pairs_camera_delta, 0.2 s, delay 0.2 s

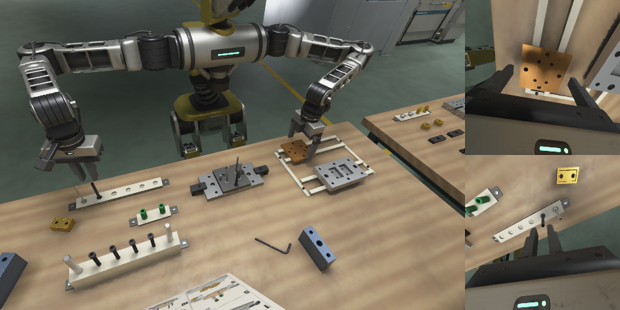R -381 54 639, -7 71 70, -99 5 -15, 20. L 248 -38 890, -8 71 70, 39 66 -63, 110. Base. Camera 627, 8 -71 -70

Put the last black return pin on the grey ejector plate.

R: position x=-2 y=+6 z=+4 rotation rx=-0.3 ry=-0.2 rz=+0.1 | L: position x=+0 y=+0 z=+0 | base forward=+0 left=+0 turn_left=+0.0
